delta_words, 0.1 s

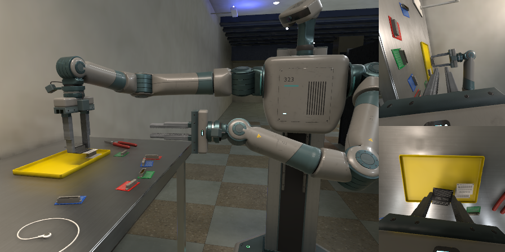R -371 214 855, 2 100 0, 34 0 94, 59. L -109 150 804, -99 0 13, 0 -100 1, 19. Camera 274, 0 17 99, 100 0 0

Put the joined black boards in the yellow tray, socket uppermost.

R left 8 down 14 away 1 ccw 8 close 9 L right 0
